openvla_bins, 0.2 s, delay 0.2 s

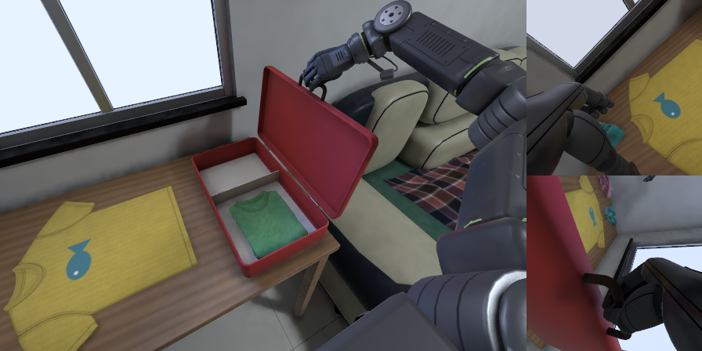R 130 -231 601, -33 19 93, -88 29 -37, 0, tips 12 37 103, 18 44 104, 4 45 104, -11 48 103, -23 44 92. L -492 133 264, 0 71 71, 47 62 -62, 81, tips 13 10 103, 18 -89 104, 3 -90 105, -11 -90 102, -24 -88 86. Base. Head -28 45. Camera 630, 0 -71 -71

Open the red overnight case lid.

128 128 128 128 128 128 33 128 127 128 128 129 128 128 130 128 128 129 128 128 131 128 128 128 128 128 128 128 255 128 128 128 128 128 128 128 128 128 128 128 128 128 128 128 128 128 128 128 128
